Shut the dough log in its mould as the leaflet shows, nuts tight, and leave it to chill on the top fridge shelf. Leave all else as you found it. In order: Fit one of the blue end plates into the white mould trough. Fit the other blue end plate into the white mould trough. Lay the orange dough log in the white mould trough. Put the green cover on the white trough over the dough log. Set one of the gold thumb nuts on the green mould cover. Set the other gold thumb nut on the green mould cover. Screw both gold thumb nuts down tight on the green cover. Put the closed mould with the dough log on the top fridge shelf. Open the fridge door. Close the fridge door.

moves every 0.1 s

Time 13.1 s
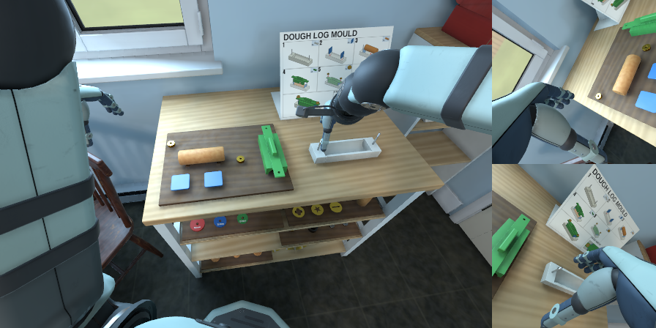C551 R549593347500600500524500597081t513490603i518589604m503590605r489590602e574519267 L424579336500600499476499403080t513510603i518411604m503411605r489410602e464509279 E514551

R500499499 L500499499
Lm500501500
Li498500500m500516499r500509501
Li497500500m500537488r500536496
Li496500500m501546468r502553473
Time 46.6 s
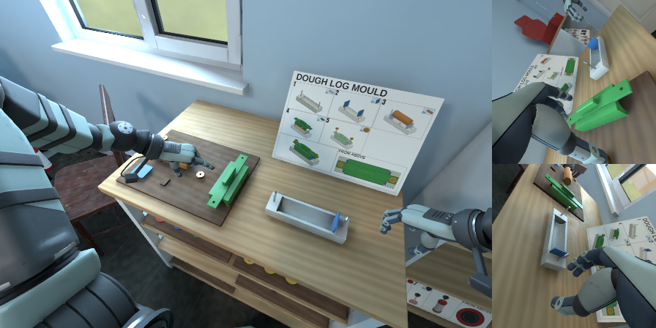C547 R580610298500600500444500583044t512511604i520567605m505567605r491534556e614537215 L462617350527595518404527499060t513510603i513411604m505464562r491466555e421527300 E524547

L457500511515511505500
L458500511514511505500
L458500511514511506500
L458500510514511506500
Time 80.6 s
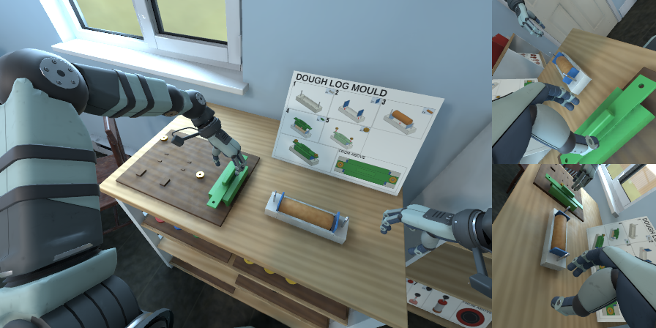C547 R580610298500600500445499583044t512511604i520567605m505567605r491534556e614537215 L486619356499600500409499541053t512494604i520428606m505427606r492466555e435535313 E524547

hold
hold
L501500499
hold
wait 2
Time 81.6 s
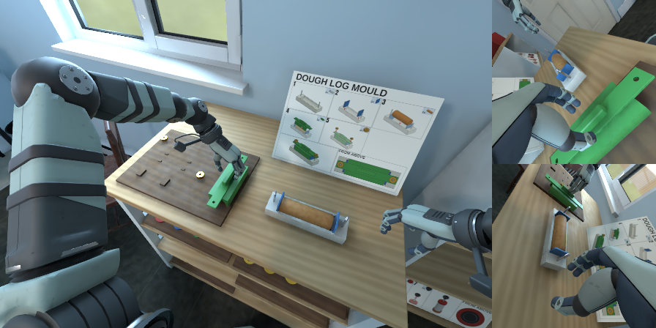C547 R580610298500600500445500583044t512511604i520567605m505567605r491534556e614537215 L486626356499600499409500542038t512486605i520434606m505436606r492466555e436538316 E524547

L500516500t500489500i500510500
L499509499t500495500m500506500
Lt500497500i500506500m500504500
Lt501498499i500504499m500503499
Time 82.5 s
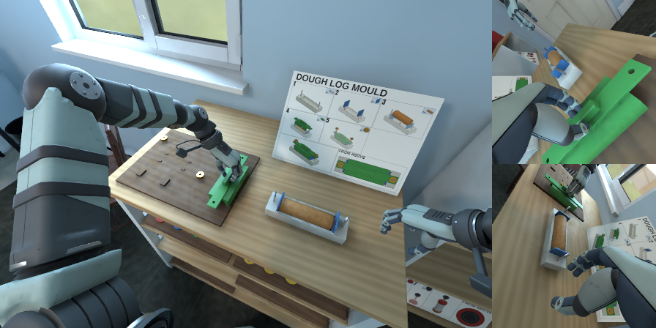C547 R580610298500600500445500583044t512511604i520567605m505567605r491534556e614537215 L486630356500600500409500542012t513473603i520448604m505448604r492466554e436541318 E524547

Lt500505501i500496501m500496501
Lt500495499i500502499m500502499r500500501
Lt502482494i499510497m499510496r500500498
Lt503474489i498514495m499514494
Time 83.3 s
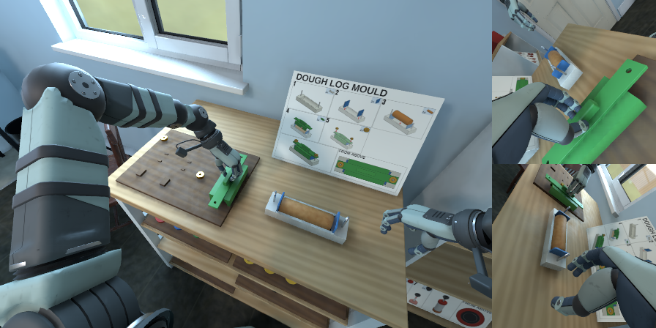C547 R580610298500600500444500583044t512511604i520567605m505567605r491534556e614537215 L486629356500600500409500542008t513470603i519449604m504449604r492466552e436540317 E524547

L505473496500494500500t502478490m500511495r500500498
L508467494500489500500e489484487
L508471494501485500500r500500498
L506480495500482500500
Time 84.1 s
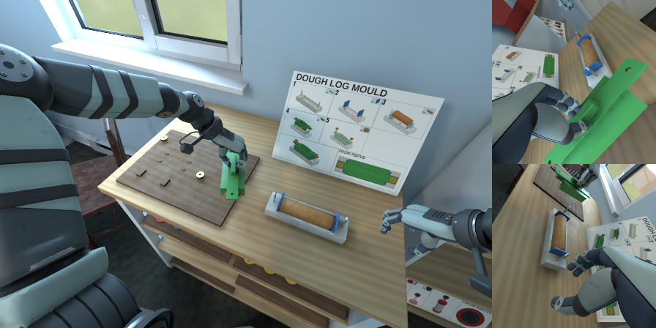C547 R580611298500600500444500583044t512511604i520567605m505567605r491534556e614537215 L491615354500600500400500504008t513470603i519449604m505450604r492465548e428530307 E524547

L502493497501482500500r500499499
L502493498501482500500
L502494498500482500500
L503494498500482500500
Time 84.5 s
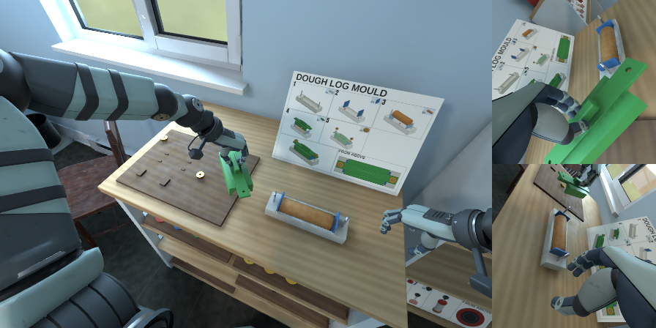C547 R580611298500600500444500583044t512511604i520567605m505567605r491534556e614537215 L492612353499600500404499474008t513470603i519449604m505450604r492464547e426528304 E524547

L503493498501482500500
L502493497501482500500
L502493497500482499500
L503494497500482499500
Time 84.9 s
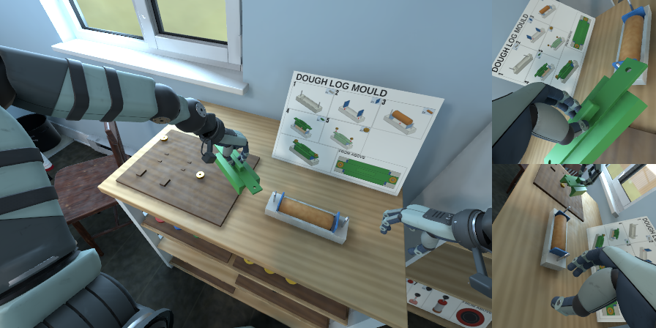C547 R580611298500600500444500583044t512511604i520567605m505567605r491534556e614537215 L493610353500600500414500448008t513470603i519449604m505450604r492464547e426524301 E524547

L503494497500482500500
L508494495500482500500
L517495490500483500500
L528496484500486500500e532489500
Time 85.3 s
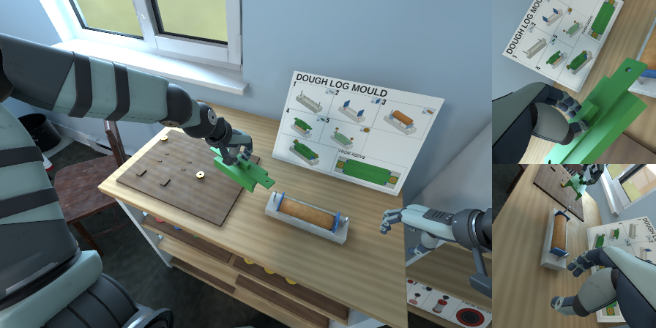C547 R580611298500600500444500583044t512511604i520567605m505567605r491534556e614537215 L497608351500600499431499428008t513470603i519449604m505450604r492464547e433519298 E524547

L540498479500489500500e542489500
L546499476500490500500t501478490e551489498
L547499475500491500500
L546499474500491500500
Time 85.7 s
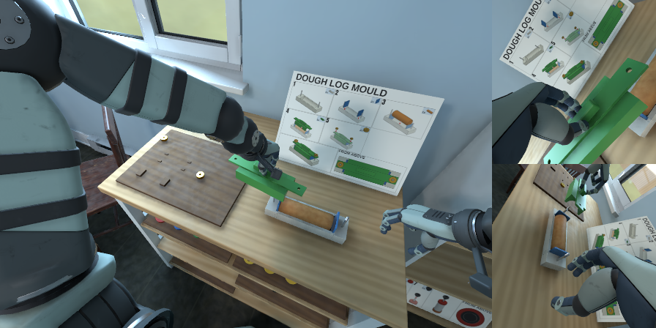C547 R580611298500600500445500583044t512511604i520567605m505567605r491534556e614537215 L515608342499600499443499418008t513470603i519449604m505450604r492464547e452514297 E524547

L545499474501491500500
L545500474500491499500
L546502475500491499500
L538508480500493499500
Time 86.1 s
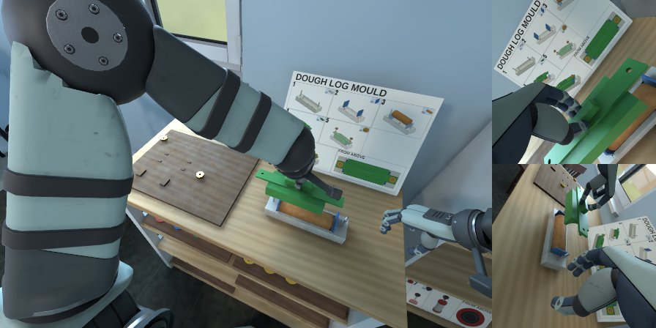C547 R580611298500600500445499583044t512511604i520567605m505567605r491534556e614537215 L533608333499600500453499412008t513470603i519449604m505449604r492464547e475514291 E524547

L523517487500496500500
L510518494
L502513498
L498506500500500499500
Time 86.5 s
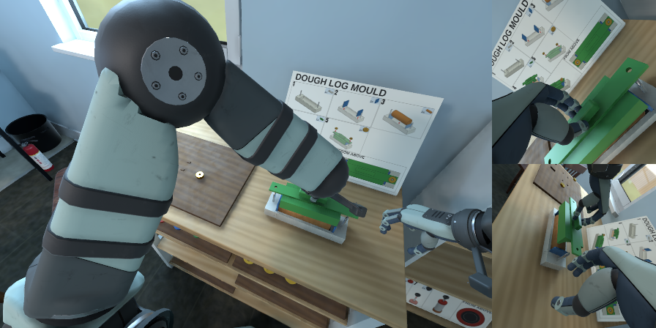C547 R580611298500600500445499583044t512511604i520567605m505567605r491534556e613537215 L542615328499600500458499409008t513470603i519449604m505449604r492464547e484518290 E524547

hold
L499499499
hold
hold
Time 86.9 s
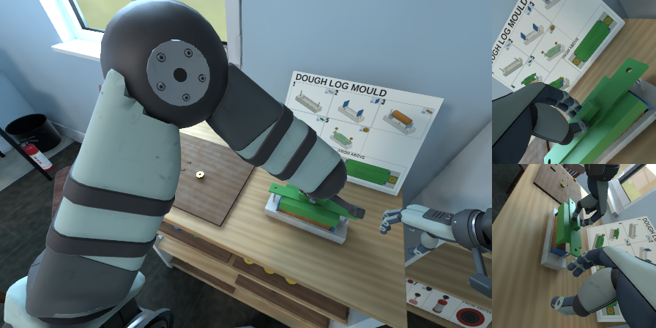C547 R580611298500600500444499583044t512511604i520567605m505567605r491534556e614537215 L542616328499600499458499409008t513470603i519449604m505449604r492464547e484518291 E524547

L499500500501500500500
L499502500503501501500
L499503499503501501500
L499504499502501501500
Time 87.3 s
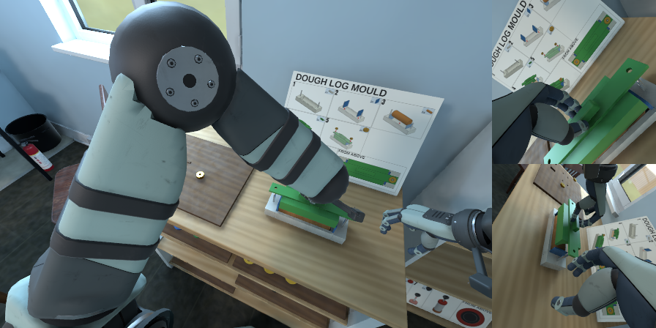C547 R580611298500600500445499583044t512511604i520567605m505567605r491534556e614537215 L542617328498600502457501410008t513470603i519449604m505449604r492464547e486519290 E524547

L499504500t501479491i499511496m500512494
L499504500501500500500
L499504499
L498504499
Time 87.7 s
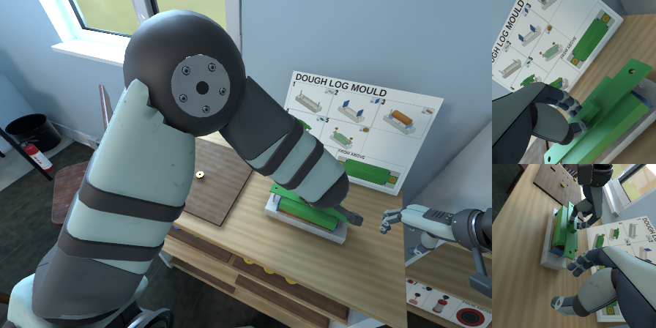C547 R580611298500600500445499583044t512511604i520567605m505567605r491534556e614537215 L542619328498600504457502410008t513471603i519450604m507450604r492464547e488520290 E524547

L498504500
L498505500
L499499500
hold
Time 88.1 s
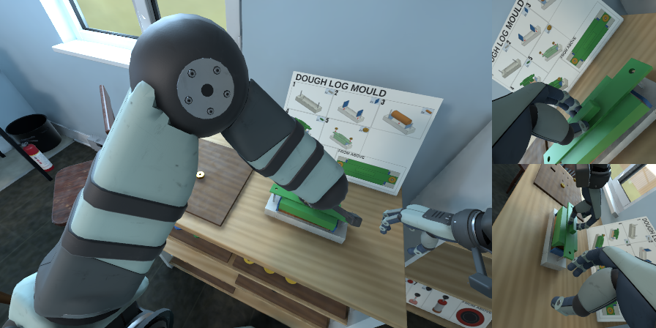C547 R580611298500600500445499583044t512511604i520567605m505567605r491534556e614537216 L543620328498600504457503410008t513471603i519450604m507450604r492464547e488521291 E524547

hold
hold
hold
hold
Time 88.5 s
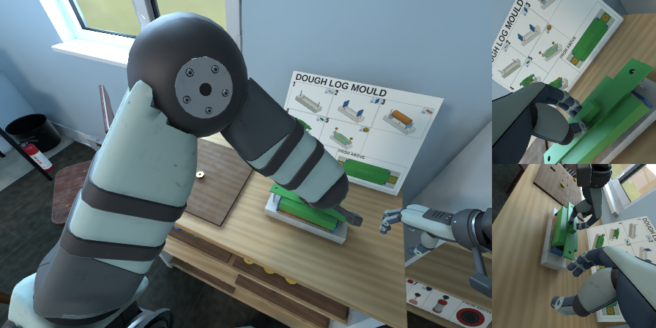C547 R580611298500600500444499583044t512511604i520567605m505567605r491534556e614537216 L542620328498600504457502410008t512471603i519450604m507450604r492464547e488521290 E524547

hold
hold
L498499499500499500500
L498498499499498500500t502478490
L498498500499497501500
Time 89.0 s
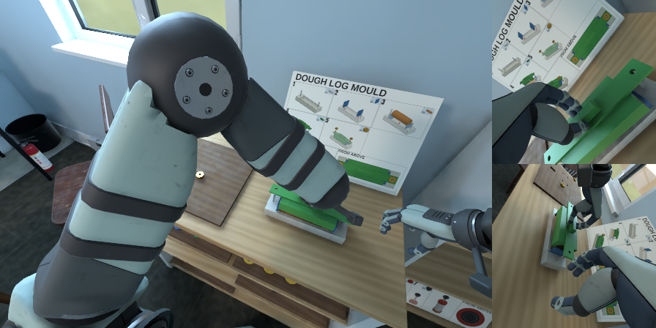C547 R580611298500600500444499583044t512511604i520567605m505567605r491534556e614537215 L542620328497600503459501409008t512471603i519450604m507450604r492464547e488520290 E524547

L498499500499496501500
L498501499
L499503499
L499504500
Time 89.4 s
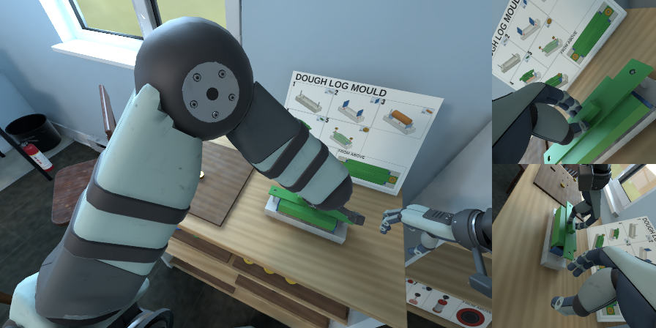C547 R580611298500600500445499583044t512511604i520567605m505567605r491534556e614537215 L542621328496600502461500408008t512471603i519450604m507450604r492464547e489521290 E524547

L499504500
L499504500t503478490m498513493
L499504499
L499503499
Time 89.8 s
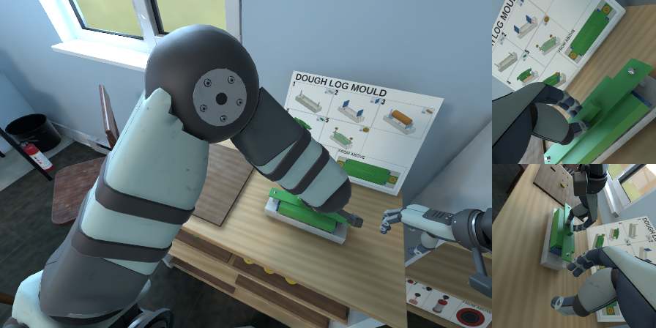C547 R580611298500600500445499583044t512511604i520567605m505567605r491534556e614537215 L542623328496600502461500408008t513471603i519450604m507450604r492464547e491522291 E524547

L498503499
L498504499
L498506499499500500500
L499499500500500500500
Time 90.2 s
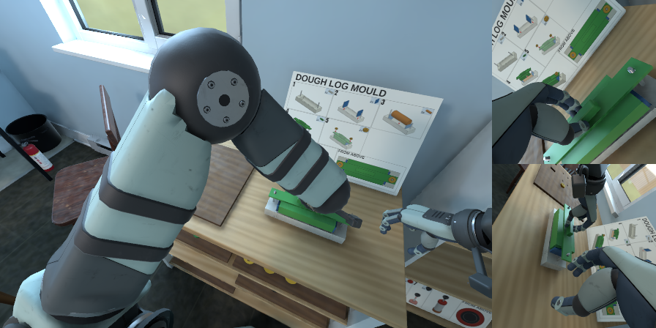C547 R580611298500600501445499583044t512511604i520567605m505567605r491534556e614537216 L542624329497600502461501408008t513471603i519450604m507450604r492464547e491523292 E524547

Li499509497
L499500500500500500500
L498499499
hold
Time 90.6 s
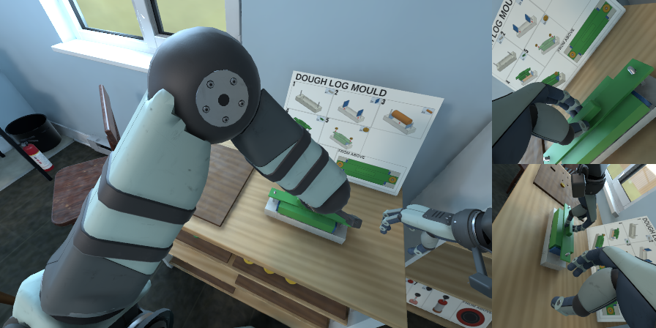C547 R580611298500600500444499583044t512511604i520567605m505567605r491534556e614537215 L542624328496600502461500408008t513471603i520450605m507450604r492464547e491523291 E524547

hold
hold
L499499500498500499500
L499500500
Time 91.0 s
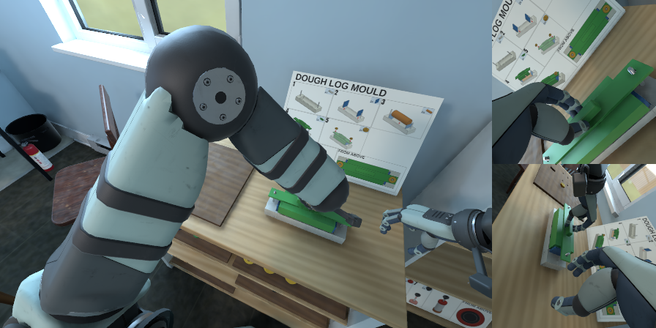C547 R580611298500600500445499583044t512511604i520567605m505567605r491534556e614537215 L542624328497600501461500408008t513471603i520450605m507450604r492464547e490523292 E524547

L498501500498500499500
hold
L499501499
L499501499
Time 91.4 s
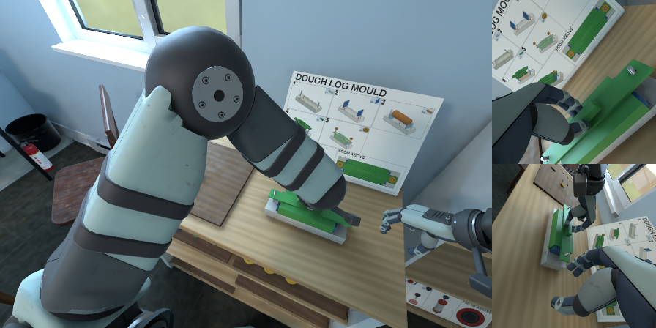C547 R580611298500600500444499583044t512511604i520567605m505567605r491534556e614537215 L542625328498600499461498408008t513471603i520450605m507450604r492464547e490523293 E524547

hold
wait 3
Lt503477490m497513493
L498499500
hold
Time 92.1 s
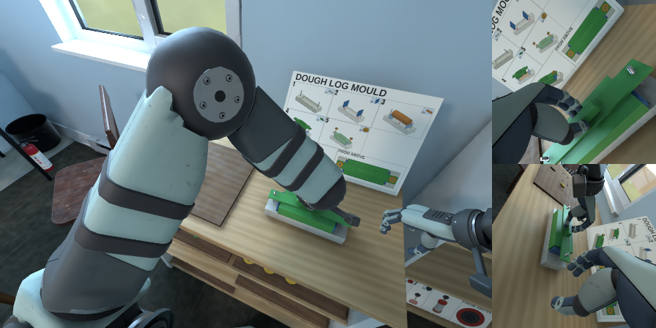C547 R580611298500600500445499583044t512511604i520567605m505567605r491534556e614537215 L542625328498600499461498408008t513471603i520450605m506450604r492464547e490523293 E524547

hold
hold
Lt502487496i499505499m499507497
Lt500499500i500501500m500501500
Lt500501500i500499500m500499500
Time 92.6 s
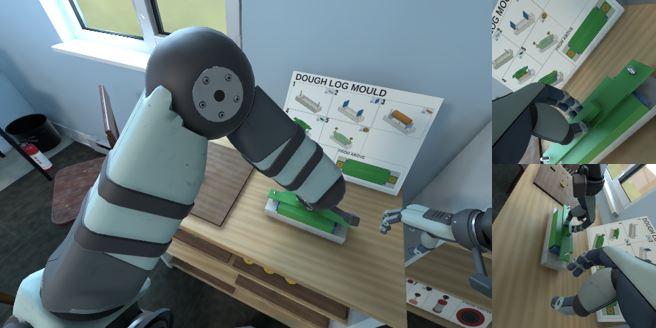C547 R580611298500600500445499583044t512511604i520567605m505567605r491534556e614537215 L542625328498600499461499408010t513473604i520449605m505449605r492464547e490523293 E524547

L498498499
L498493499t500500499i500499499m500499499
L497486500500501500500i500499500
L492476502500502500500t500504500i500496500m500496500
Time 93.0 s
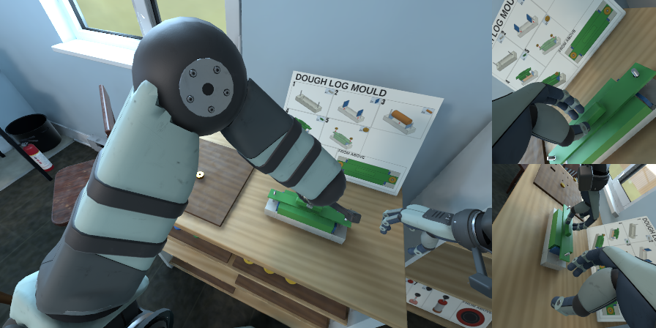C547 R580611298499600500444499583044t512511604i520567605m505567605r491534556e613537215 L541621329498600499460498408013t513473603i520448605m505448604r492464547e488522292 E524547

L483470506500503500500t500509501i500491501m500492501r500501504
L469480512500506500500t500512501i500488500m500489501r500502505
L458493518500509499500t500512501i500488501m500488501r500502505
L454501521500510499500t500512500i500488500m500488500r500501504
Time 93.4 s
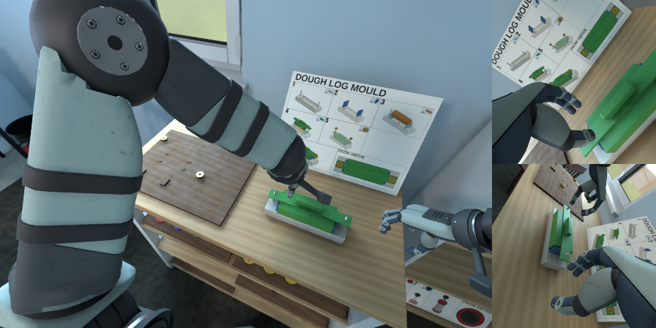C547 R580611298500600500444499583044t512511604i520567605m505567605r491534556e614537216 L528614335499600500451499413039t513486605i520434606m505434605r492466553e473516294 E524547

L453502521500510500500t500511500i500489500m500489500r500500503
L452502521500511500500t500508500i500493500
L453501520500511500500i500497500
L453501520501510500500r500500501
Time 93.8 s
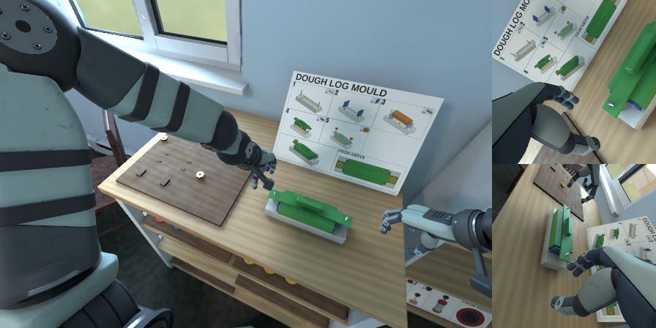C547 R580611298500600500444499583044t512511604i520567605m505567605r491534556e614537215 L508615343499600500438499422057t513496605i520426606m505426605r492466555e450517300 E524547

L453501520500510500500
L452502520500510500500e447517503
L453502521500510500500
L453502521500511500500
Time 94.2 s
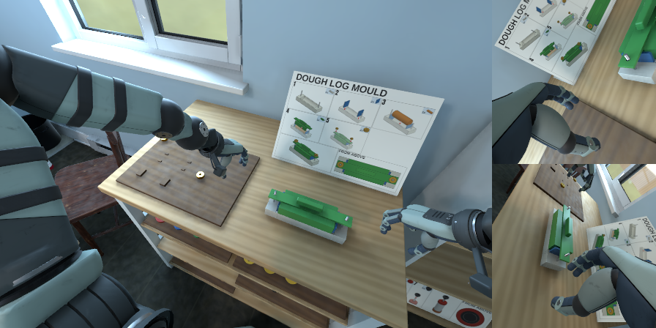C547 R580611298500600500444499583044t512511604i520567605m505567605r491534556e614537215 L491616351500600500428500430058t513496604i520426605m505426605r492466556e428523301 E524547

L454501520500511500500
L456505518501509500500
L459509517501507501500
L464515515500504501500
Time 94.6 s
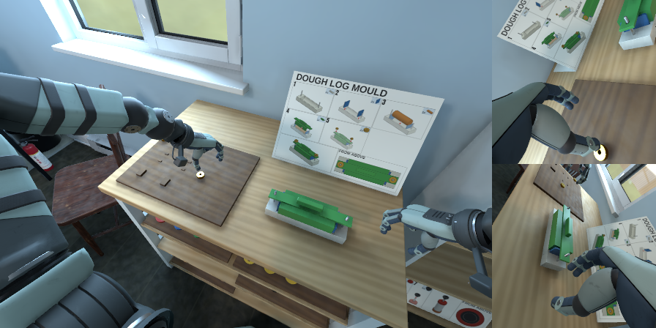C547 R580610298500600500444499583044t512511604i520567605m505567605r491534556e614537215 L471619361500600501419500442058t513496604i520426605m505426605r492466556e416530299 E524547

L471520513
L479519509
L485513505
L492506502
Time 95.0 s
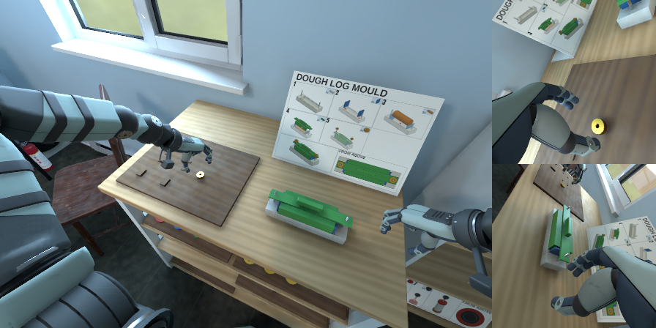C547 R580611298500600500445500583044t512511604i520567605m505567605r491534556e614537215 L462627364500600500419500442058t513496604i520426605m505426605r492466556e412535301 E524547

hold
hold
hold
hold
hold
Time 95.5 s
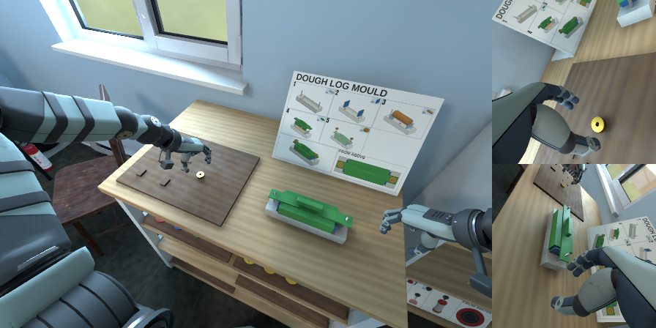C547 R580610298500600500445500583044t512511604i520567605m505567605r491534556e614537215 L462627364500600500419500442058t513496604i520426605m505426605r492466556e412536302 E524547

L502499498
hold
hold
hold
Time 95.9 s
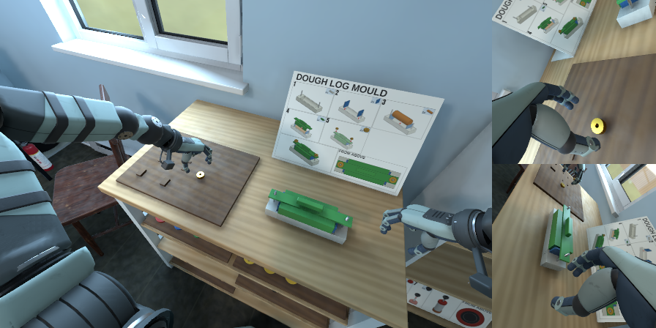C547 R580611298500600500445500583044t512511604i520567605m505567605r491534556e614537215 L462627364500600500419500442058t513496604i520426605m505426605r492466556e412536302 E524547

L500508500t500496500i500503500m500504500
L500517502t500493500i500506500m500507500
L499524502t500490500i500509500m500510500
L499524501t500490500i500510500e499518512
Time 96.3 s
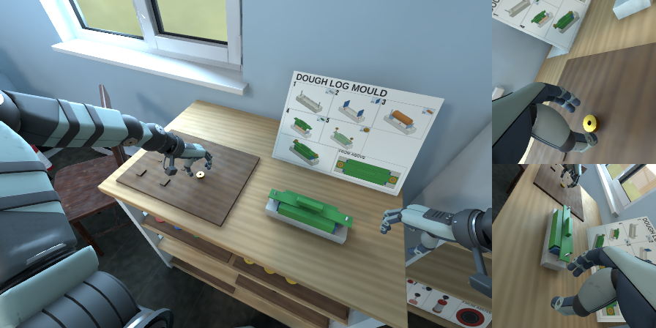C547 R580611298500600500445500583044t512511604i520567605m505567605r491534556e614537215 L462635365500600500419500442042t513488605i520433606m505434605r492466556e413539305 E524547

L500518500t500496500i500505500m500505500e499514509
L500511499t500497500i500504500m500504500
L500504498t500498500m500502500
L500500498500501500500t501486497i499509498m500507498r500500498
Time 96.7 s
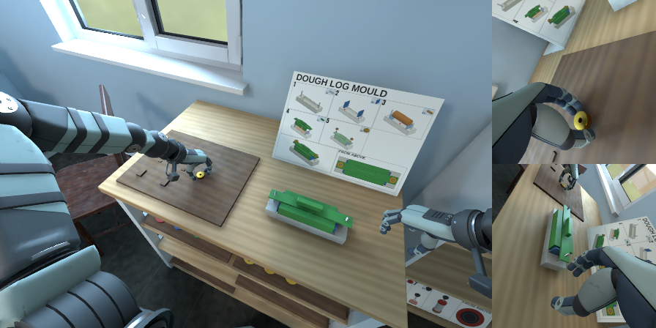C547 R580611298500600500444500583044t512511604i520567605m505567605r491534556e614537215 L462639365500600500419500442032t513483605i520439605m505438605r492466555e413543307 E524547

L500499499t500499500i500501500m500501500r499500500
Lt500502500r500500501
Lr500500501
Lt500499500i500502500m500502500
Lt500496500i500505500m500504500
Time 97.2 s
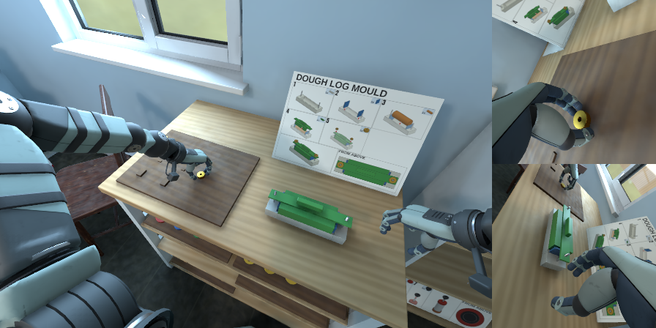C547 R580611298500600500445500583044t512511604i520567605m505567605r491534556e614537215 L462639365500600500418500442029t513482604i520440605m505440605r492466556e413543307 E524547

Li500505500m500504500
Lt500496500i500505500m500504500
Lt500497500i500506500m500505500
Lt500501500i500501500m499500500
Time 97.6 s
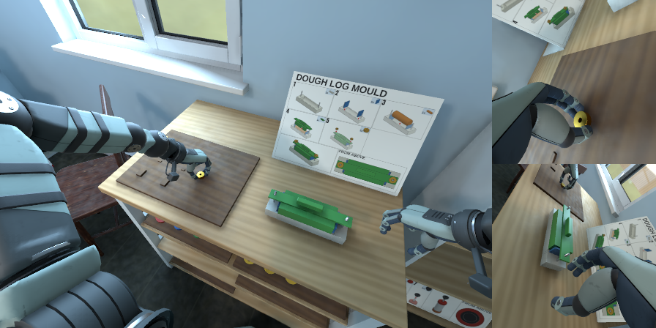C547 R580611298500600500445500583044t512511604i520567605m505567605r491534556e614537215 L462639365500600500418500442021t513479604i520446606m505444605r492466556e413543307 E524547

Lt500496499i499502499m500501499r500500499
Lt501490498i499503499m500502499r500500498
L500498499t501488497i499505498m500504498r500500497
L500495499
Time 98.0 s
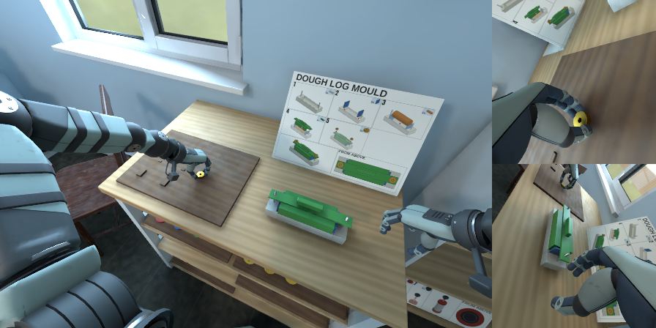C547 R580611298500600500444500583044t512511604i520567605m505567605r491534556e614537215 L462639365500600500418500442019t513477604i520446605m505444605r492466554e413543307 E524547

L501488498i499507498m500506498r500500498
L506476496r500500498
L514467492r500500498
L527468486t500489498i500506499r500500498
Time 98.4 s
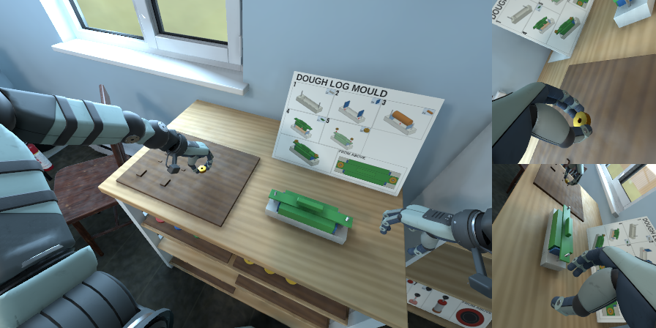C547 R580611298500600500444500583044t512511604i520567605m505567605r491534556e614537215 L467628363500600500418500442019t513478604i520447605m505445605r492466551e414538304 E524547

L538475481
L545481479499499500500r500499498
L547484478
L548486477
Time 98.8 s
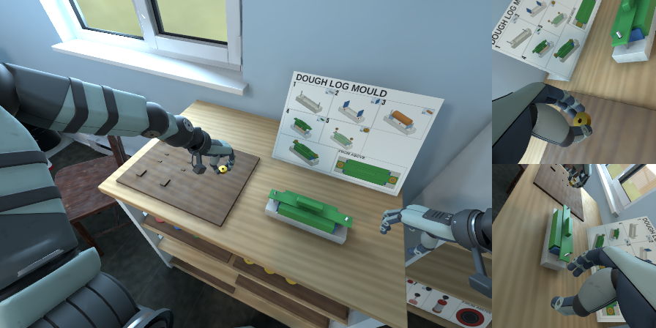C547 R580611298500600500445500583044t512511604i520567605m505567605r491534556e614537215 L486621354500600499419499442018t513477605i521447606m505445605r492465549e422529303 E524547

L547486477t501489497r500499498
L547486477
L547487477e534489501
L548491476e537491502
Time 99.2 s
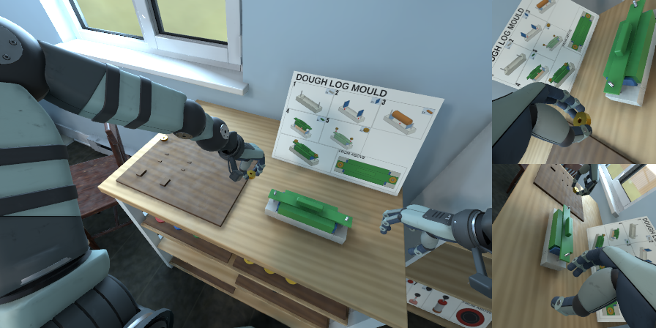C547 R580611298500600500445500583044t512511604i520567605m505567605r491534556e614537215 L506615345499600499419499442018t513477604i521447606m505445605r492465547e436522304 E524547

L548495477e540492502
L548498477
L548500477
L548500476
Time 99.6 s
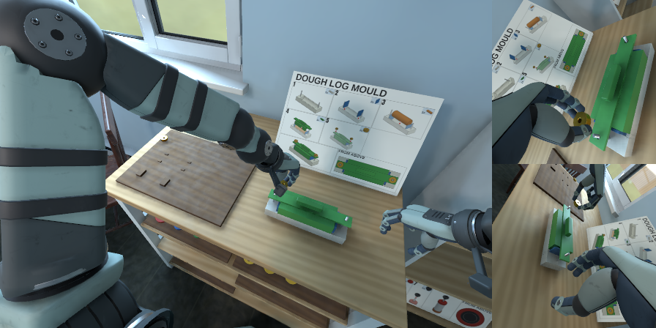C547 R580611298500600500445500583044t512511604i520567605m505567605r491534556e614537215 L527615336499600499419499442018t513477604i521447606m505445605r492465547e454520303 E524547

L548501476
L548500477499501499500t502489497r500499500
L548501477
L547500477
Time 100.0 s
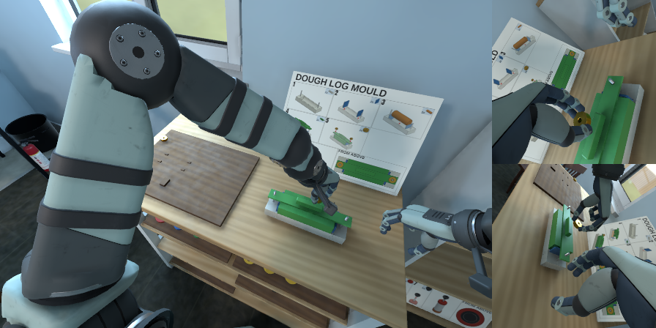C547 R580611298500600500445499583044t512511604i520567605m505567605r491534556e614537215 L546615327499600498418498442018t513477604i521447606m505445605r492464547e473520300 E524547

L544501477
L538504480
L528506486
L515506492
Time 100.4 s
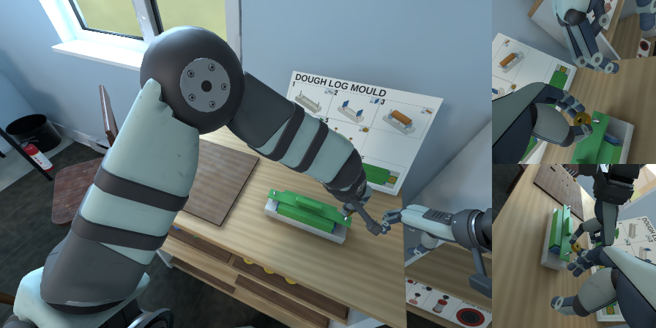C547 R580611298500600500445499583044t512511604i520567605m505567605r491534556e613537216 L562617320499600498418498442018t514477604i521447606m505445605r492464547e487524296 E524547

L506505496
L501502499
hold
hold
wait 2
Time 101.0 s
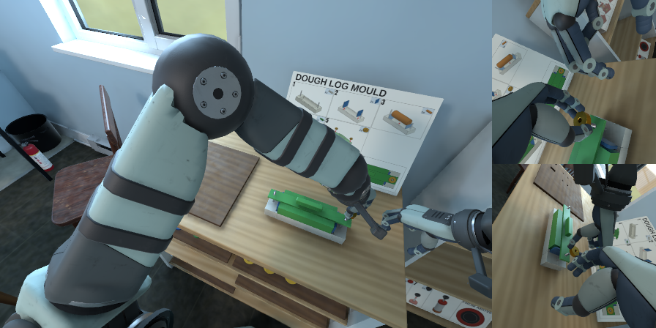C547 R580611298500600500444499583044t512511604i520567605m505567605r491534556e614537216 L564618319500600498418499442018t514477604i521447606m505445605r492464547e490525295 E524547

L497499500
hold
hold
hold
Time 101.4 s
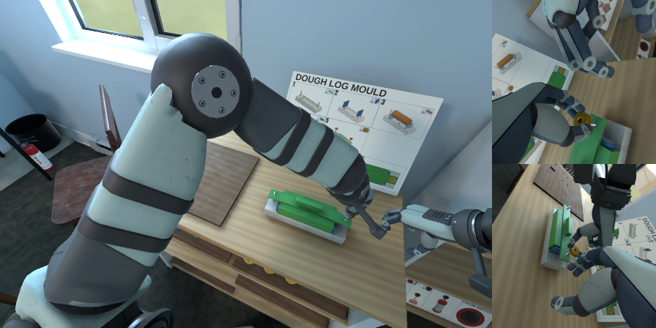C547 R580611298500600500445499583044t512511604i520567605m505567605r491534556e614537215 L564618319500600498418499442018t514477604i521447606m505445605r492464547e489525295 E524547

L499500499500500501500
L499502499499500502500
L499504498499500503500
L499504498
